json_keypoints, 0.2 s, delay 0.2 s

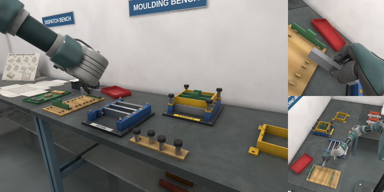R 557 42 95, 18 1 -98, 98 3 18, 9, tips 16 34 124, 22 58 125, 5 58 125, -13 57 121, -27 59 109. Base. Camera -46 -713 347, 79 53 -30, 54 -84 -3
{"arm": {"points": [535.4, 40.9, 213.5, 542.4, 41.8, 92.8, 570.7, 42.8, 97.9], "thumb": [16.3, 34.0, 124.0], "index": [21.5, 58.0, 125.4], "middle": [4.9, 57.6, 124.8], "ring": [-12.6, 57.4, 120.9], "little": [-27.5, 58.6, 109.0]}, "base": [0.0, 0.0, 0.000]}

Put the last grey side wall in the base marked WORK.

{"arm": {"points": [501.2, -49.1, 223.9, 505.0, -48.3, 103.6, 524.8, -46.9, 105.9], "thumb": [20.2, 72.8, 103.0], "index": [19.6, 35.7, 115.1], "middle": [5.0, 48.2, 120.5], "ring": [-11.8, 53.4, 119.8], "little": [-27.4, 58.2, 108.9]}}
